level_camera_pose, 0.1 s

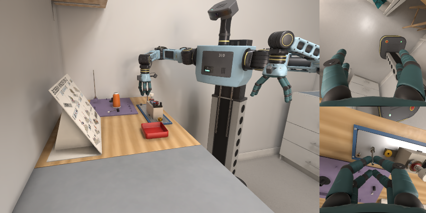R -94 300 1289, 0 100 0, 51 0 -86, 1, tips 19 -8 130, 19 8 131, -19 4 130, -19 -7 130. L 468 187 805, 0 100 0, -71 0 70, 112, tips 19 66 131, 19 -66 131, -19 -66 131, -19 66 131. Base. Camera 406, 1 29 96, 100 -2 0
R476575572500600500551500414001t500500500i500500500m500500500r500500500 L617547451500600500429500570112t500500500i500500500m500500500r500500500 B500500500

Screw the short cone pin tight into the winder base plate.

R476575572500600500549500413000t500501500i500501500m500499500r500500499
